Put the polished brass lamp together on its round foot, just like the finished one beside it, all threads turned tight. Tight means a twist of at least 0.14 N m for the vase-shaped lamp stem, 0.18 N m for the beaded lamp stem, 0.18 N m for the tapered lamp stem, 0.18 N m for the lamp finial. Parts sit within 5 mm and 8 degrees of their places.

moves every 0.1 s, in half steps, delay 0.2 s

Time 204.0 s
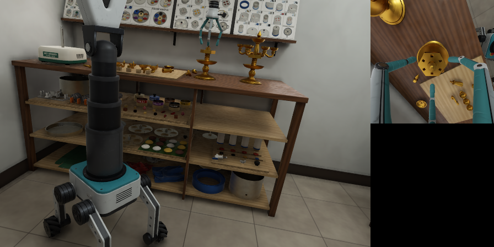C519 R535497641500600505407502464099t500444699i548528699m451528699e518380559

hold
hold
R498498499
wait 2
R479484499t500503500i497498500m503498500
R456472498500502500500t500509500i492495500m508495500
R417482496499504502500t500512500i489494500m510494500
R383504496498508503500t500512500i489494500m510494500
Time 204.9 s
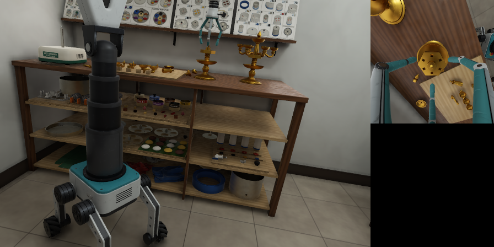C519 R533496641500600505407502464092t500448700i545526699m454527699e516378558

R362524497496510502500t500511500i490494500m510494500
R355530497493512503500t500507499i491495499m509494499
R353532496493514503500t500501500i499499500m501499500e461488561
R353534496494516506500t500501500i499500500m501499500
R356542495494516506500t500511498i488493498m513493498
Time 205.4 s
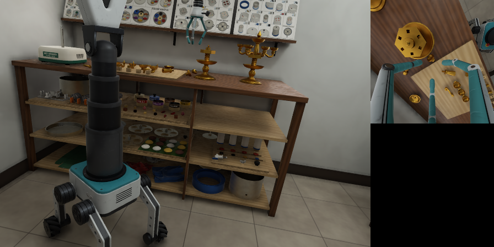C519 R505500641499600502404500471060t500463699i531518699m468518699e507371566

R365554496494516506500t500502500i499500500m502499500
R383580496493514503500i502501501
R411604498495514504500
R444620498495512504500
R472620496498510503500
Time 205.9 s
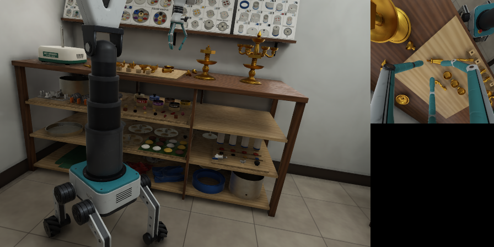C519 R477514641497600498402496483058t500464699i531518699m470517699e497374584

R491600496
R498574496
R499540497
hold
hold
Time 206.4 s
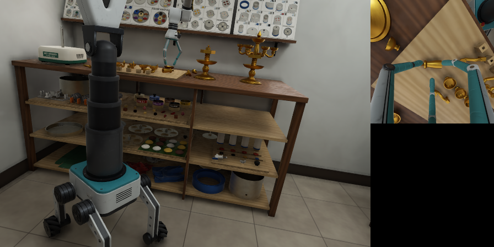C519 R473536641495600496401495487059t500464699i531518700m469518699e497386598

hold
R499496497500500500500
hold
R500508496
R501528491500502500500
R502542489
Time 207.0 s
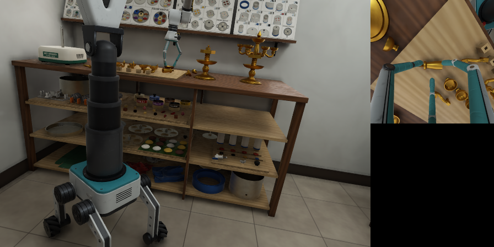C519 R473537640495600496401495487059t500464699i531518700m469518699e497386598

R500546493500502500500
R499538494
R498524496
hold
R499502497
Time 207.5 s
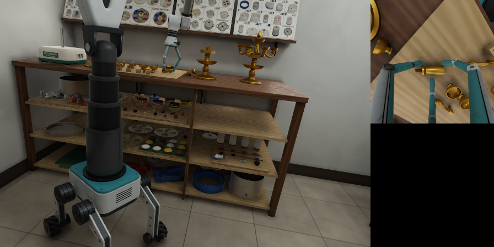C519 R473545639495600496401494488059t500464699i531518700m469518699e497392603

hold
hold
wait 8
R502498497
hold
hold
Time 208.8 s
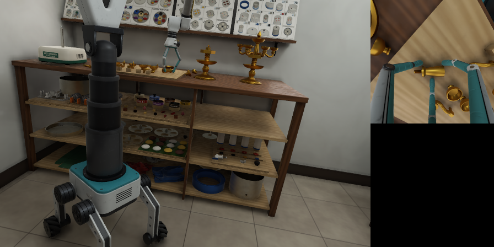C519 R474545639495600496401495488059t500464699i531518700m469518699e497393603

hold
Rt500502500i498498500m502499500
Rt500505500i496497500m504498500
Ri496497500
Rt500505500i495498500m504498500
R499496497t500505500i495498500m504498500
Rt500505500i495498500m504498500
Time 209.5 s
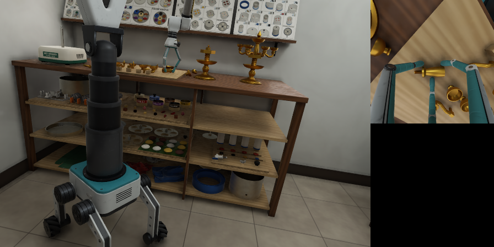C519 R474546639495600496401495488049t500469699i527515700m473516699e497393603

Rt500505500i496497500m504498500
Rt500505500i495497500m504498500
Rt500505500i495497500m504498500
Rt500505500i495497500m499500500
Rt500505500i495497500
